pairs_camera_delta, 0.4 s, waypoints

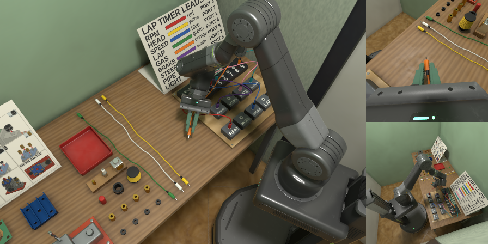R 27 25 1148, -20 95 23, -98 -20 -4, 11. Base. Camera 1042, 1 -56 -83

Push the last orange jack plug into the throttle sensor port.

position x=+38 y=-71 z=-78 rotation rx=+17.6 ry=-21.8 rz=+6.4 grip=-11 | base forward=+0 left=+0 turn_left=+0.0
